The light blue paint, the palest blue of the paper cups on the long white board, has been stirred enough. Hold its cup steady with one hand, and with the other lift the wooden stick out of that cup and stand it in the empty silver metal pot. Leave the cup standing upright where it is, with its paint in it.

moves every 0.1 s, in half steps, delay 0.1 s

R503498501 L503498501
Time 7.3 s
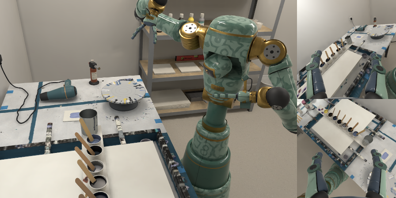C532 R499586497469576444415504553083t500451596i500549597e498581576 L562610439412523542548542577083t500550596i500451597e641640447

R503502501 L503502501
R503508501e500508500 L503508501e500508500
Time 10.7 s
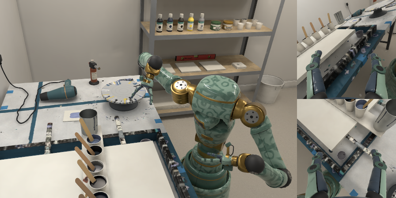C532 R499655497469577444415504553083t500450596i500549597e503645579 L562679438412523542548542577083t500550596i500451597e644706444

R499536496502500499500e492538488 L501530502e497538491
R499526496501500497500e492530488 L503522501e497530491
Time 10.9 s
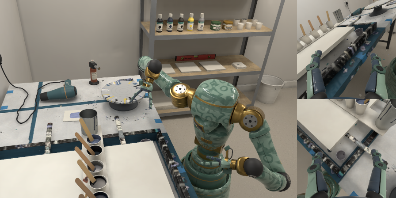C532 R498659497469577445415504553083t500450596i500549597e503649578 L562683439412523542548542577083t500550596i500451597e644711443

R499518498e493518492 L503514501e498520494
hold
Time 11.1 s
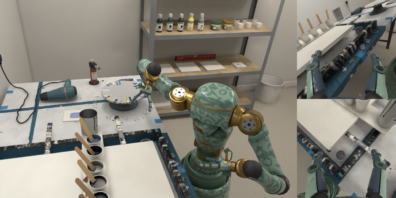C532 R498662496470578445415504553083t500450596i500549597e502653577 L562685438412523542548542577083t500550596i500451597e644714442

hold
R487498498499500498500t500502500i500497500 L481498507501496497500t500498500i500504500
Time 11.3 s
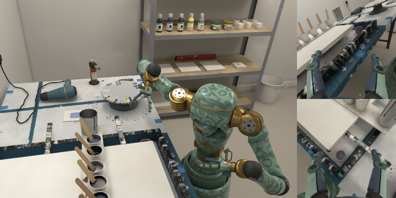C532 R498662496470578445415504553083t500450596i500549597e502654577 L562685439412523542548542577083t500550596i500451597e643715442

R471496495496502495500t500512500i500488500 L456496513504490494500t500488500i500512500
R453492493490502491500 L429490520507484491500t500488500i500512500
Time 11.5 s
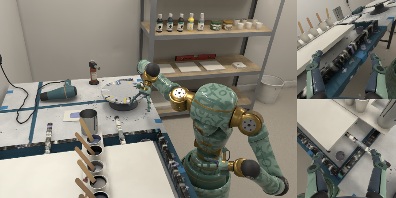C532 R496662496471578445415506553083t500452597i500547597e502654577 L559685439412524540547541578083t500548597i500453597e642715441

R440486491487502487500t500510499i500490499 L410486527511478488500t500489500i500511500
R436484492487502486500t500507499i500490499 L402484529511476488500t500493500i500504500
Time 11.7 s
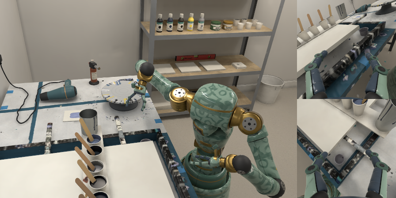C532 R490661495474577442416512553066t500461597i500538597e501654577 L550684442410527535543536583065t500538597i500462597e637714437

R437482494485502488500t500506500i500489500 L403482531511476488500t500494500i500504500e388492477
R435482495485504488500t500505500i500488500 L405482531511478488500i500504500e380490489
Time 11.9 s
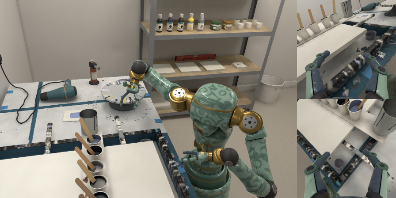C532 R483659493477575438417519553056t500466596i500533597e500655576 L539682445409530528537531588058t500534597i500465597e627713433

R435482495487504487500t500505500i500488500 L404482529510476486500t500502500
R437482494487502487500t500506500i500489500 L404482529510476486500t500501500
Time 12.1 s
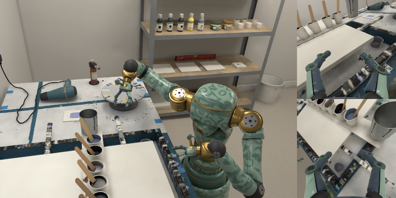C532 R475657493480573434419526553046t500469596i500526597e499656575 L528680448408533522531525592054t500532597i500467597e613712432

R439482494487502487500t500507500i500495500 L405480531511476488500t500501500
R438482492487504487500t500508500i500496500 L404482529511476488500t500489499i500518498
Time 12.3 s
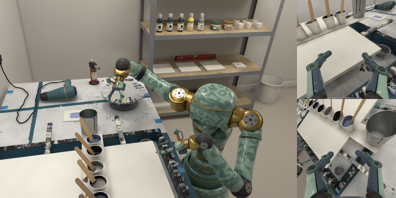C532 R468655492483570431421532552036t500472596i500519597e496658572 L517678451408538515524520595054t500534597i500468597e600709432

R437482490487504486500 L404484527511478488500t500498500i500501500e400462535
R437484488487502486500t500511498i500482494 L404486527511478488500t500487498i500517497e404460541
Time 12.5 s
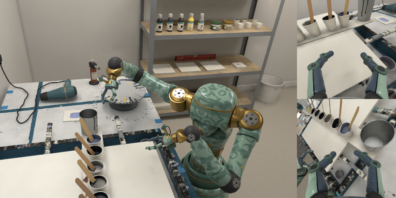C532 R461653491486568428424539552030t500477596i500518597e493659569 L506677454409542508516515598042t500528597i500476597e589705434

R437488488485502488500t500504500i500499500 L404490527511476488500t500504500i500492500e417444535
R439492483485504488500t500512497i500485494 L402494523510476486500e430424524
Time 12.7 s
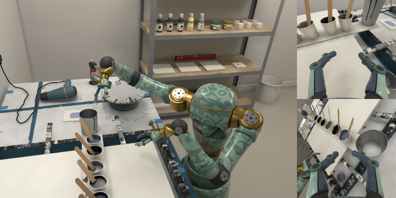C532 R453652489489565424426546550017t500483595i500510595e489662564 L495676457411546502508510599034t500524596i500480596e578700438

R443496475487504487500t500499501i500508502 L403496521511478488500e438412523
R453508468490502489500 L410504514511480490500e445418532
